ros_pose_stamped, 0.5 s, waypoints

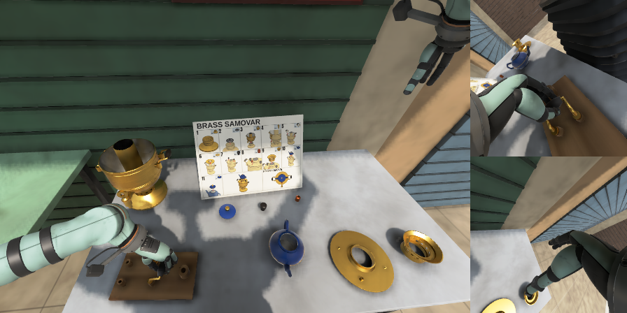R 520 -440 480, 1 0 -100, 50 -87 1, 81, tips 13 -10 103, 18 89 104, 3 90 105. L 354 159 62, -14 5 -99, 7 100 4, 14, tips 13 -25 104, 21 -50 106, 5 -51 105. Base. Camera 162 -9 629, 73 -9 -67, -10 -99 2
right_pose: {position: {x: 0.5200, y: -0.4404, z: 0.4797}, orientation: {x: 0.966, y: 0.259, z: 0.003, w: 0.002}}
right_gripper: {position: 0.0806}
right_thumb: {thumb_x: 0.0126, thumb_y: -0.0104, thumb_z: 0.1033}
right_index: {index_x: 0.0178, index_y: 0.0890, index_z: 0.1043}
right_middle: {middle_x: 0.0034, middle_y: 0.0896, middle_z: 0.1053}
left_pose: {position: {x: 0.3538, y: 0.1591, z: 0.0618}, orientation: {x: -0.035, y: -0.997, z: -0.024, w: 0.071}}
left_gripper: {position: 0.0136}
left_thumb: {thumb_x: 0.0125, thumb_y: -0.0245, thumb_z: 0.1043}
left_index: {index_x: 0.0208, index_y: -0.0503, index_z: 0.1060}
left_middle: {middle_x: 0.0051, middle_y: -0.0511, middle_z: 0.1047}
base: {forward: 0.0000, left: 0.0000, turn_left: 0.000}

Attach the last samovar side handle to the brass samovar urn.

right_pose: {position: {x: 0.5199, y: -0.4408, z: 0.4795}, orientation: {x: 0.966, y: 0.259, z: 0.003, w: 0.002}}
left_pose: {position: {x: 0.3559, y: 0.1605, z: 0.0998}, orientation: {x: -0.006, y: -0.997, z: -0.022, w: 0.072}}
left_gripper: {position: 0.0002}
left_thumb: {thumb_x: 0.0145, thumb_y: -0.0410, thumb_z: 0.0993}
left_index: {index_x: 0.0188, index_y: -0.0406, index_z: 0.1029}
left_middle: {middle_x: 0.0047, middle_y: -0.0452, middle_z: 0.1020}
base: {forward: 0.0001, left: 0.0000, turn_left: 0.000}
